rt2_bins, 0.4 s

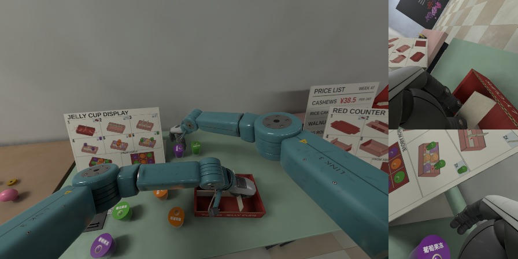R 631 31 894, 0 0 -100, 77 64 0, 75, tips 15 2 125, 21 92 126, 4 92 125. L 353 -198 886, 19 -13 -97, 9 99 -11, 0, tips 15 -39 124, 23 -51 125, 4 -52 126. Base. Camera 149 -8 1384, 77 -7 -64, -9 -100 0

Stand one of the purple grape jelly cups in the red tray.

0 128 128 128 128 128 128 56 128 128 128 128 128 128 128 128 128 129 128 111 128 128 128 255 128 128 128 128 129 127 128 128 128 128 128 128
